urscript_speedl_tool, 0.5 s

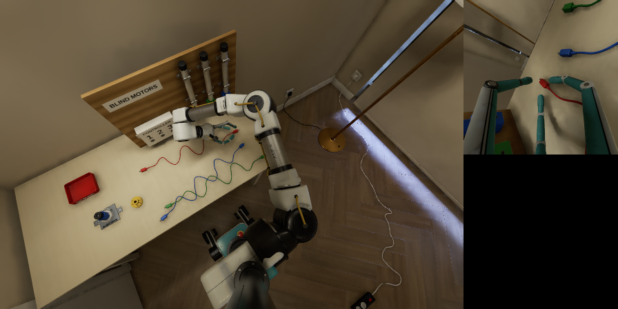R 1 878 474, 74 58 35, -52 82 -24, 43, tips 0 -28 200, 24 14 200, -24 14 200. Camera 915, 0 93 36, 100 0 0

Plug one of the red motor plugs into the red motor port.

speedl(in_tool([-0.001, 0.014, 0.037, 0.00, -0.01, -0.01]), a=5)
rq_move(218)
set_thumb([0.000, 0.017, 0.000])
set_index([-0.014, -0.007, 0.000])
set_middle([0.013, -0.008, 0.000])
